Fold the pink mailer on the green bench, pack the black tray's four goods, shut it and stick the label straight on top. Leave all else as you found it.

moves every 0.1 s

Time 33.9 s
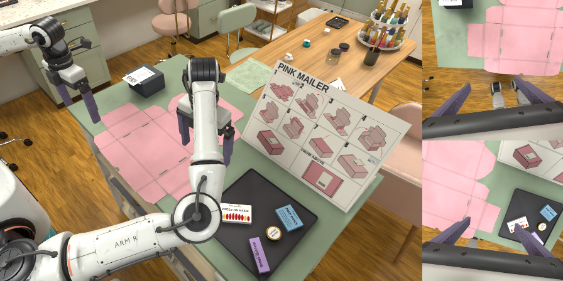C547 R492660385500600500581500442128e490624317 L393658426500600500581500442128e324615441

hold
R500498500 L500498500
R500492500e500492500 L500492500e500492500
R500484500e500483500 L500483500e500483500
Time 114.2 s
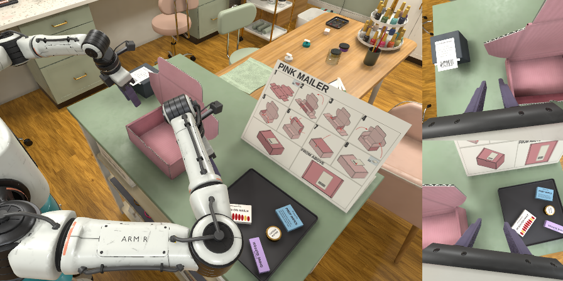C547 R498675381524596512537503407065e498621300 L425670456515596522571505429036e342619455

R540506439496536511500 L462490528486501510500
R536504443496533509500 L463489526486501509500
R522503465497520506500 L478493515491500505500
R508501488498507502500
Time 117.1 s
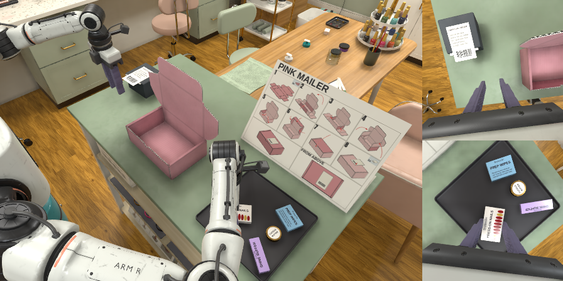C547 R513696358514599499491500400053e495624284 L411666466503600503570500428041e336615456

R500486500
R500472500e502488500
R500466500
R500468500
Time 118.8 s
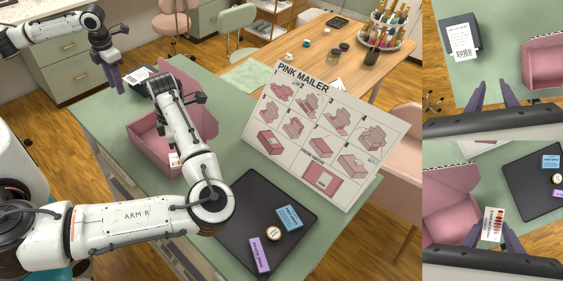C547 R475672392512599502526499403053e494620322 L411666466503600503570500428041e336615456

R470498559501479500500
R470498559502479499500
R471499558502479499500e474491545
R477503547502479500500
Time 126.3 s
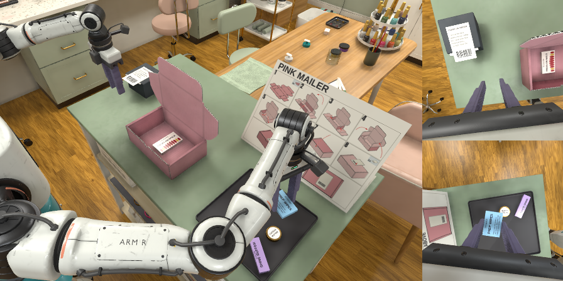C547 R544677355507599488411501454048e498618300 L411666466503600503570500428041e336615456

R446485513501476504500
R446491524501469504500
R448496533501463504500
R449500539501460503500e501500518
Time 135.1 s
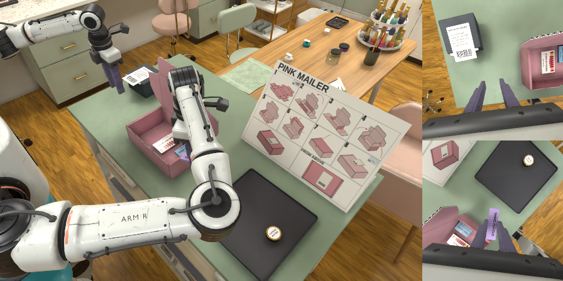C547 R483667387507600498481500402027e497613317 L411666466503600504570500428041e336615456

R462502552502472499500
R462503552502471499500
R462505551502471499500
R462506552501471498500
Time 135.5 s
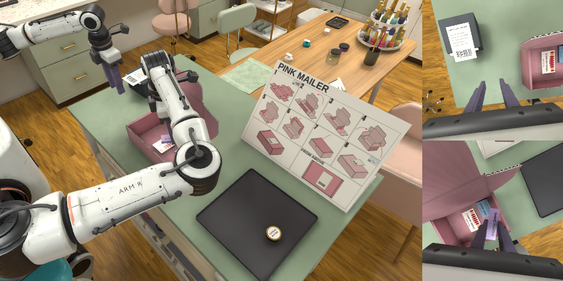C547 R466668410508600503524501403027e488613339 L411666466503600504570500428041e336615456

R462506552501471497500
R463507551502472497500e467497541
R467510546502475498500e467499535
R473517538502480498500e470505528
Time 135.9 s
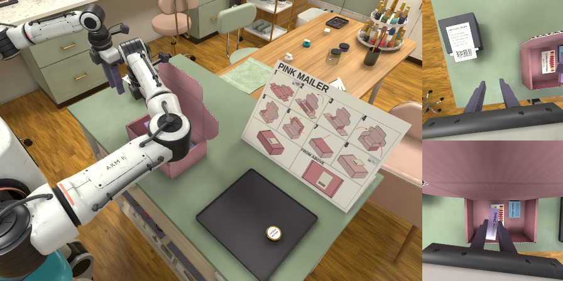C547 R450671431509599507562500421027e473612358 L411666466503600503570500428041e336615456

R484531522502488498500
R496542508
R501544500
R502539499
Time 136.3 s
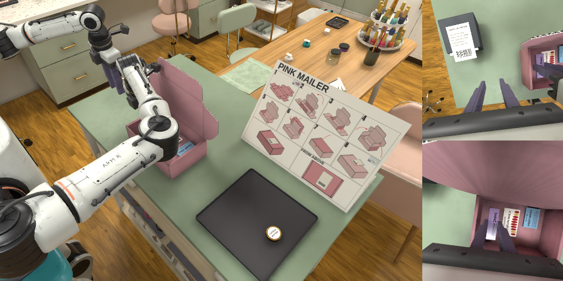C547 R445685437510599509570499428027e468620361 L411666466503600503570500428041e336615456

R501529500
R500519500500500500510
R500509499500500500508
R500502500
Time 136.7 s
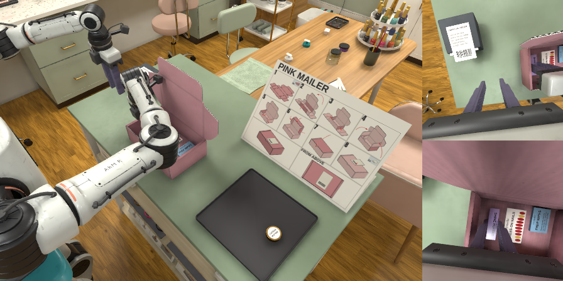C547 R446696437510599510570500428030e467625361 L411666466503600503570500428041e336615456

hold
hold
hold
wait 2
R500476500
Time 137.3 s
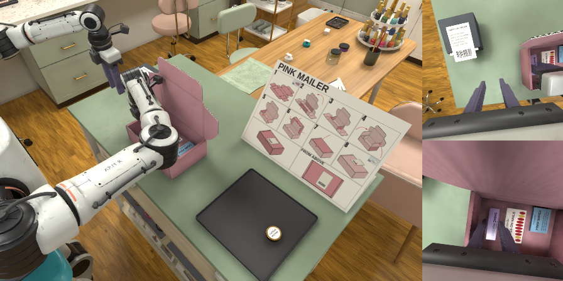C547 R446696437510599510570500428035e467625361 L411666466503600503570500428041e335615456

R501452499
R505446495500501500500
R512455488499503501507 L500500500
R528473472499508501500
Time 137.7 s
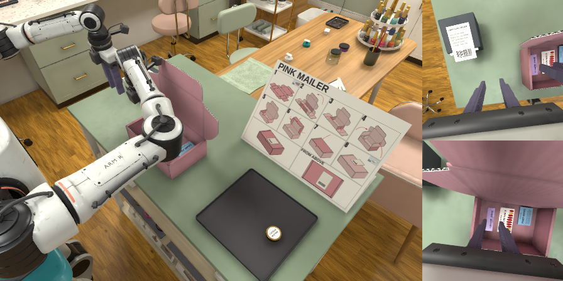C547 R448676434510599510568500427035e471616359 L411666466503600503570500428041e335615456

R543489456499512500512e539497459
R551499448499514500500e541499450
R552500446499514501514
R551500446499514501500
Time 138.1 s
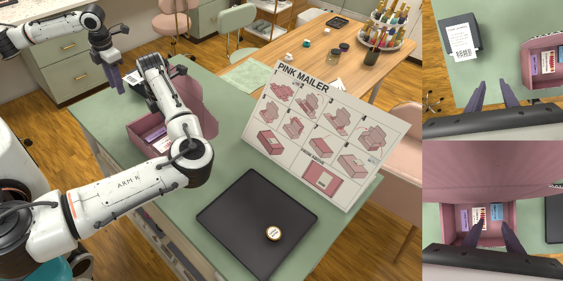C547 R469672414511599508553501415052e488615339 L411666466503600503570500428041e336615456

R551501446499514501503
R552502445498514500500
R552502446499514500503e514497444
R552503447499514500500
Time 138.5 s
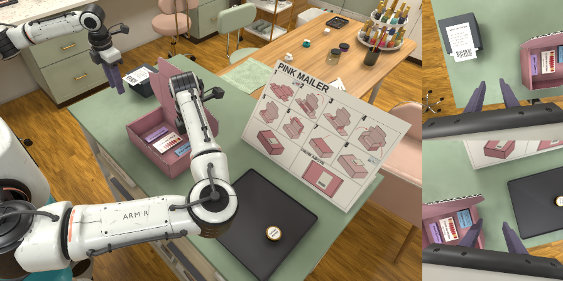C547 R491673391512599505534501406058e497616314 L411666467503600503570500428041e336615456

R552504447499514500500
R551505447499514500500
R551505447499514499500
R551505447499514499500
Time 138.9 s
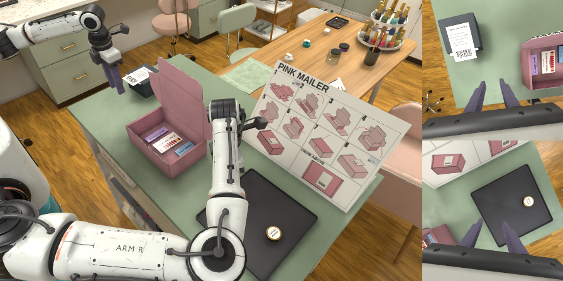C547 R514675367513599502513500401058e498616292 L411666466503600503570500428041e335615456

R552504447500514499503e494494463
R552505447500514499500
R548504451500513499500
R529503469499508499500
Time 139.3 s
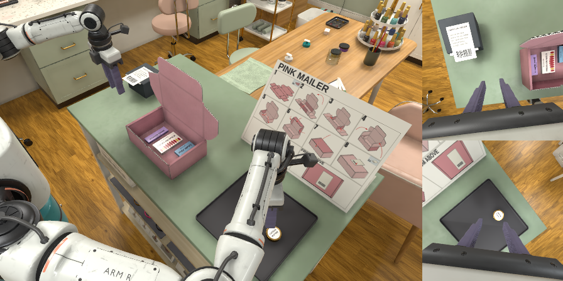C547 R537677345513599500493500400061e495614278 L411666466503600503570500428041e336615456

hold
R500500500
hold
hold
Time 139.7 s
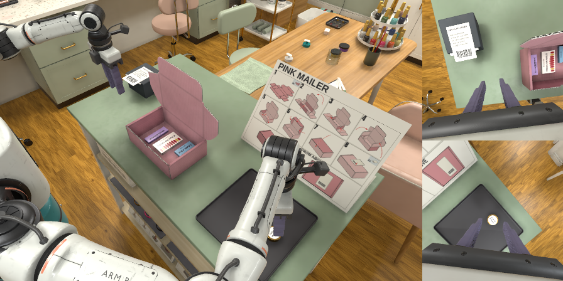C547 R539677342514599498490500400061e495614277 L411666466503600503570500428041e336615456

hold
hold
R500516500
R500532500
R500537500
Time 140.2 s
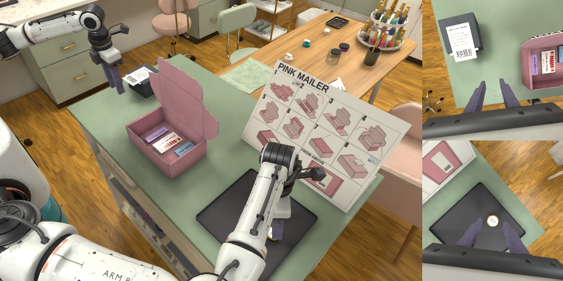C547 R539684342514599498490499400061e495616277 L411666466503600503570500428041e336615456

R500532500501500500500
R500524500
R500516499
R500509500
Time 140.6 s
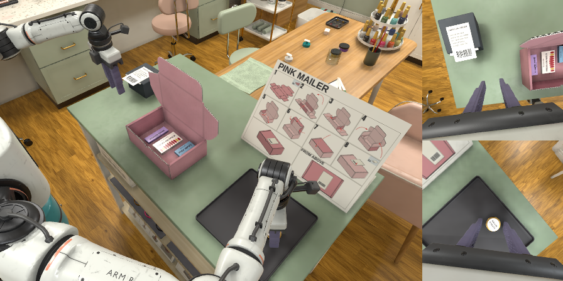C547 R539695342514599499490500400061e494619277 L411666466503600503570500428041e336615456

hold
hold
R500499500500500500461
hold
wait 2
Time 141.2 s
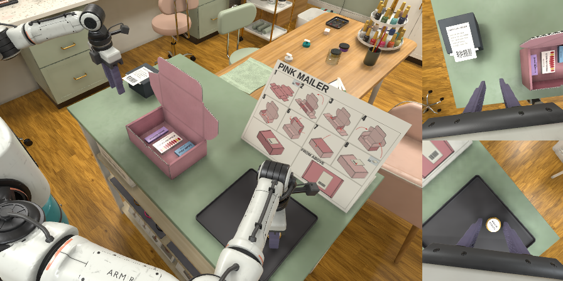C547 R539696342514599499490500400055e494619277 L411666466503600503570500428041e336615456

hold
hold
R500498500
R500486500
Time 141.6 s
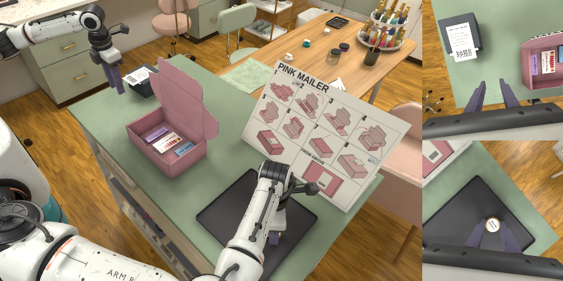C547 R539695342514599499490500400040e494619277 L411666466503600503570500428041e336615456

R500472500
R500466499e501489499
R500468499e501489500
R500480500
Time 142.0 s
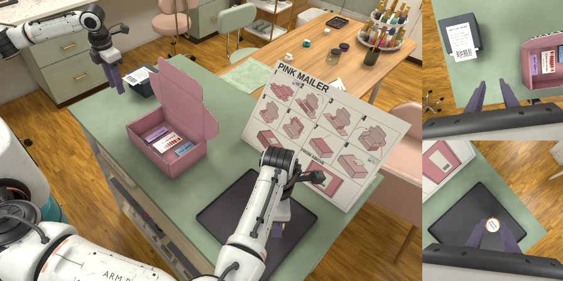C547 R539682342514599499490500400040e494615276 L411666466503600503570500428041e336615456

hold
hold
hold
R479496519500493500500
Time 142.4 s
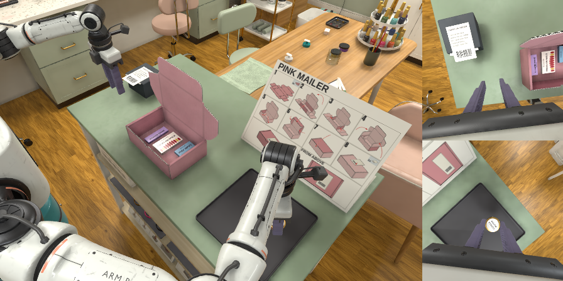C547 R539681342514599499490500400040e495615276 L411666466503600503570500428041e336615456

R457491538500486501500
R449489545499483501500
R450489544500483501500e507497527
R450490544500483501500
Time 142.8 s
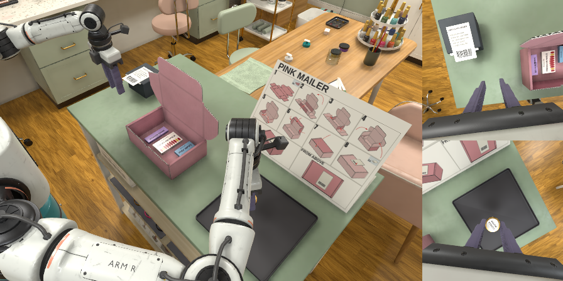C547 R519676360513599501513500401040e497615285 L411666467503600503570500428041e336615456

R450490544500484501500
R449492544500484501500
R450494544500483501500
R450495544501483500500
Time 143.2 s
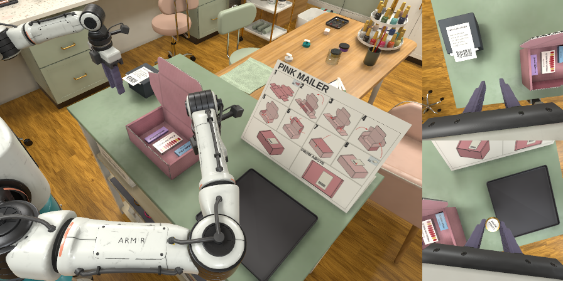C547 R497673379512599504538499407040e498615302 L411666466503600503570500428041e336615456

R450496544501483500500e496499546
R450497544501483500500e492499549
R450499544501484500500e488498551
R453502541501485500500
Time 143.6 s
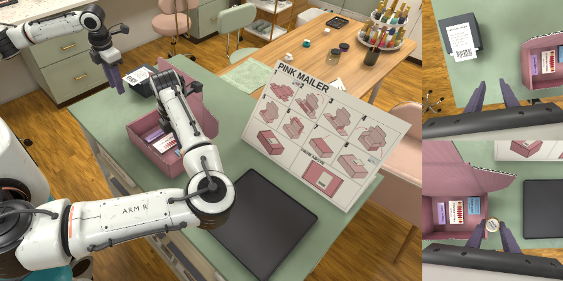C547 R475672398511599507560499420040e495615324 L411666466503600503570500428041e336615456

R460508536501487500500
R476525521501492500500
R492540507
R500545500
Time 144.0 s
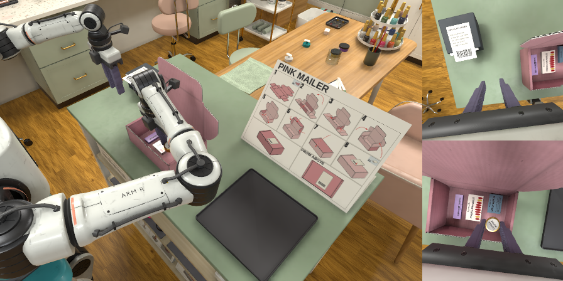C547 R463682408510599509569499428040e490620334 L411666467503600503570500428041e336615456

R502541499
R501531500
R500519500500500500510
R500509500500500500508
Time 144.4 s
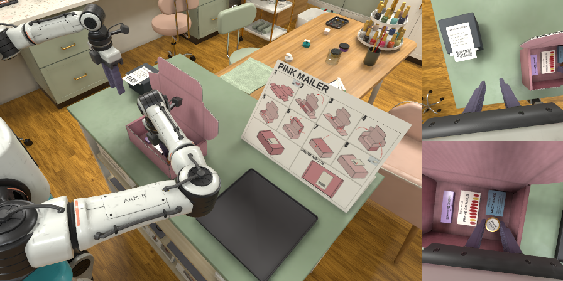C547 R463695408510599509569500428040e489627333 L411666466503600503570500428041e336615456

hold
hold
hold
hold
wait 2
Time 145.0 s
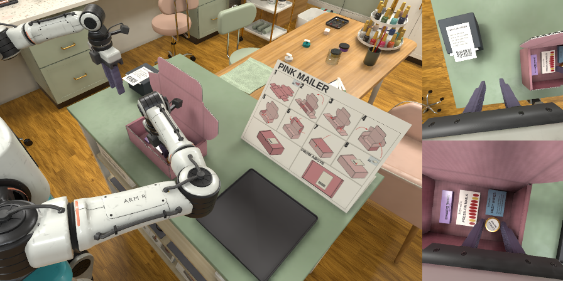C547 R463696408510599510569500428048e489628333 L411666466503600503570500428041e336615456

hold
hold
R500500499
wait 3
R500476500e503485501 L506496501499510499500
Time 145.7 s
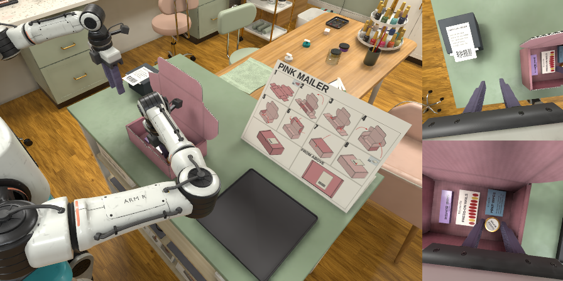C547 R463696407510599510569500428048e489628333 L411666466503600503570500428041e336615456

R500453500e505474501 L513492501498520499500
R501445500502501502500 L516490500498523499500
R503449498504505505500 L516491501499523498500
R509455495510513512500 L515491501499523497500
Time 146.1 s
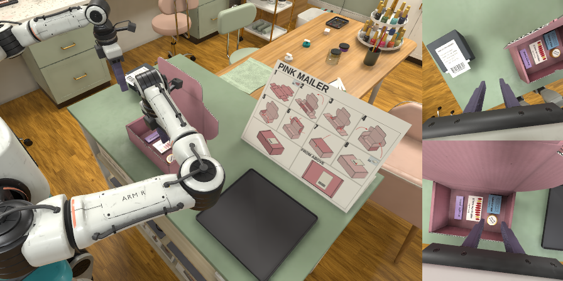C547 R464675407507599513567505426048e492618331 L417663467506600499543497410041e341613456

R514461492515521520497 L515490500499522498500
R517464489517525527500 L516490500499522498500
R519465489517525530500 L516490501499523497500
R519466492514524532500e504505443 L515491501499523496500
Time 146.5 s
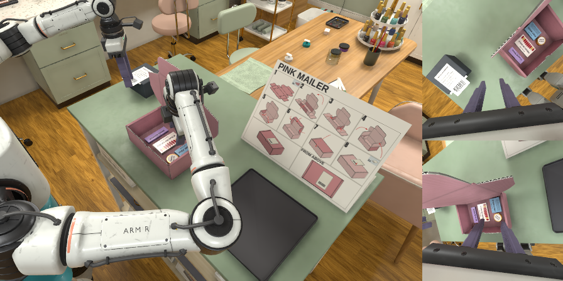C547 R471658403480590538529542414045e497620307 L424658467508600495510494401041e347611455

R518466495512523534500e499506454 L515491501499523496503
R519468500510521537500e497509467 L515490501500523496500
R520472503508518538500 L515490501500522496500
R521474507506516539500 L515491501500522496500
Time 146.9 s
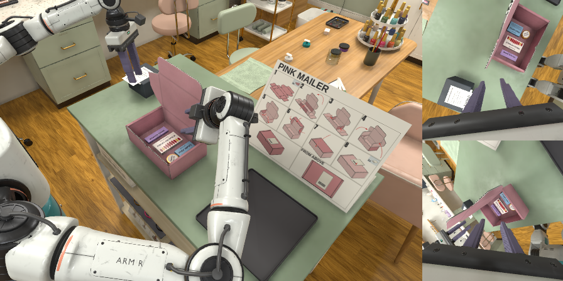C547 R478645402456569558480556419045e497623291 L430655467511599491479493402044e354609453

R521476511504513541500 L515490501500523496500
R521479514503510542500 L515490501500523495500
R522480516502507542500 L516491501501522495500
R523480517501504543500 L516491501501522495500
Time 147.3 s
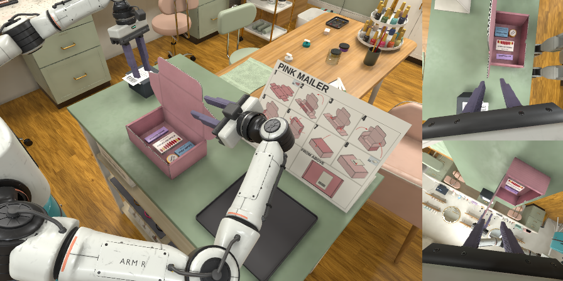C547 R489634408435526571434527430045e495631296 L437650468514598486443496418044e361606450

R521481515500501540500e492523540 L514491501501521495500
R513489509500500525500e493517528 L508495501500513496500
hold
L500500500
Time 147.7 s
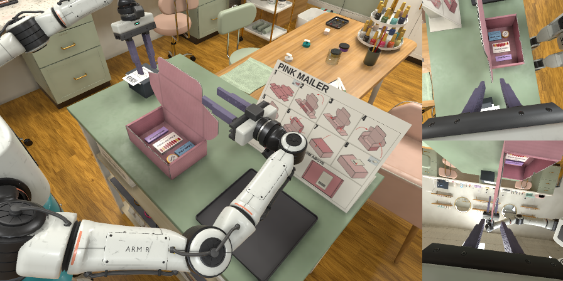C547 R496629412430499572428500430045e493637307 L441648468515597483428499431044e366604448

hold
R498500502 L501502500
R490500512499500500500e497507508 L501512499
R480501522e494512513 L502522497500500501500
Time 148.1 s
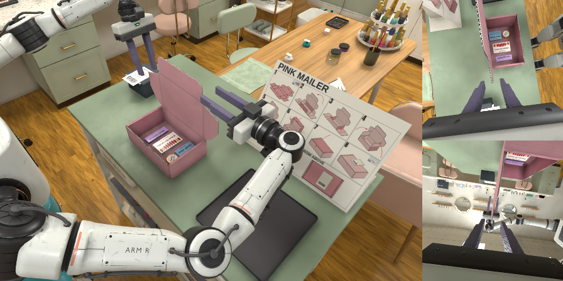C547 R493629414430500572428500430045e492638308 L441649468516597483428500431044e365605448

R476501527e495509513 L503527497
R478500525e496505511 L503525497
R486500515e498502507 L501516498
R495500505 L500505500
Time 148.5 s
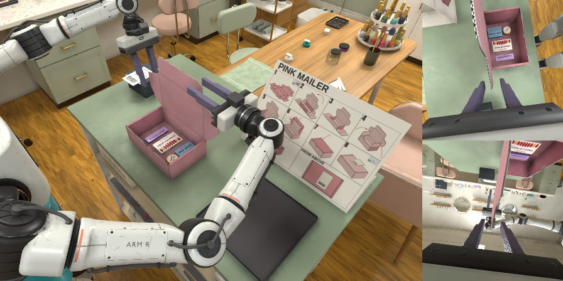C547 R484629423430500572428499430045e491641313 L442659467515597483428499431044e365610448

hold
R501500500500500500460 L501500500500500500460
R500500500500500500460 L500500500500500500460
R499500500500500500460 L500500500500500500460
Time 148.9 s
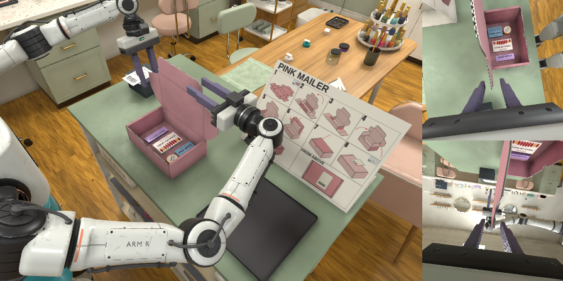C547 R484629424430500572428499430033e491641313 L442660467515597483428499431044e365610448

R500500500500500500467
hold
L500500500500500500477
hold
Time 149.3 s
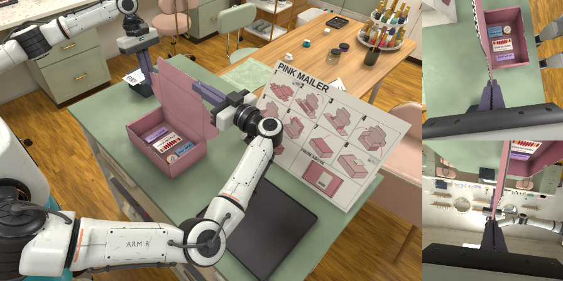C547 R484629424431500572428499431002e491641313 L442660467515597483428499431003e365610448

hold
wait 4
R494502494514500486500
R488504488527500471500
R486508486533500466500
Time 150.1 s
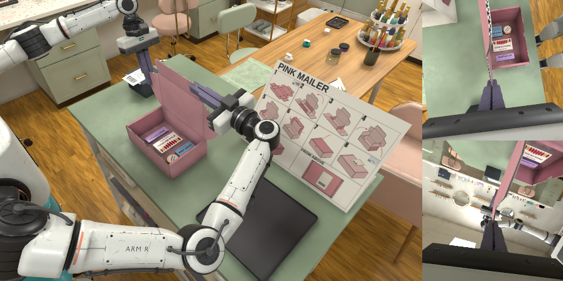C547 R482629421431500572430528434002e490644310 L442660467515597484428500431003e365610449

R487511487533499465500
R489514489533499465500
R491517491533499464500e491516493
R493519493533499464500e490515495
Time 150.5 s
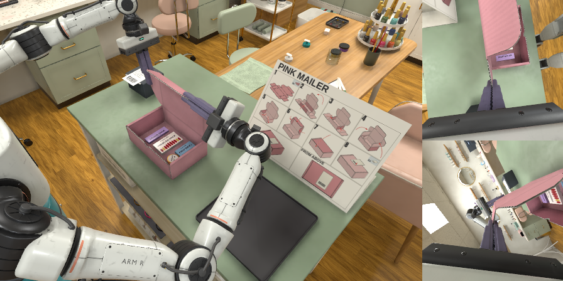C547 R477634417431500572456579458002e485652305 L442660467515597484428500431003e365611449

R495520495533499465500e489515499
R498521498533500465500
R500521500532500465500
R503520503532500465500
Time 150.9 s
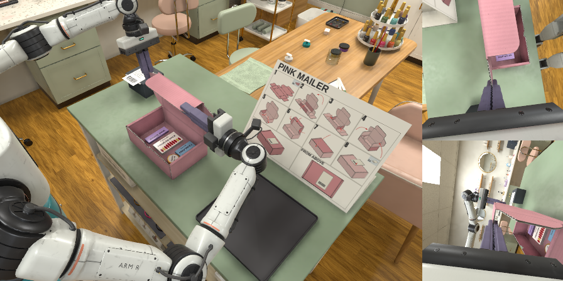C547 R476643415430499572511599511002e480659306 L442660467515597484428500431003e365610449

R506520505533500465500
R508518507533501464500
R509515508530501467500
R506509506519501479500
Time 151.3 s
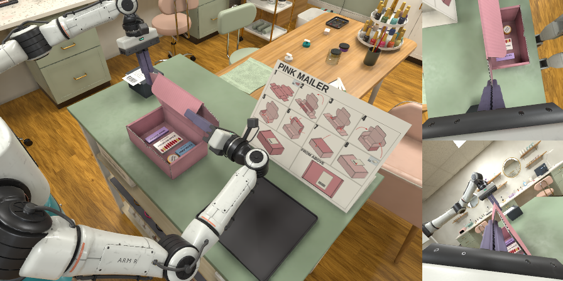C547 R479651418430499572554565553002e477662313 L442660467515597484428500431003e365610449

R501502501504501494500
R496495496487501513500e504498488
R493488492474500527500
R493484492468500533500
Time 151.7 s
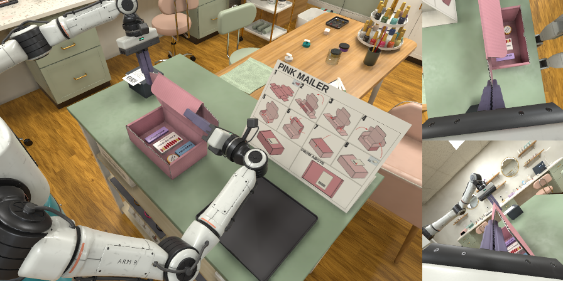C547 R477649417431500572544579542002e478661310 L442660467515597483428499430003e365610449

R494481494467500535500
R497480496467500535500
R499479498467500535500
R502480501467500535500e514484495
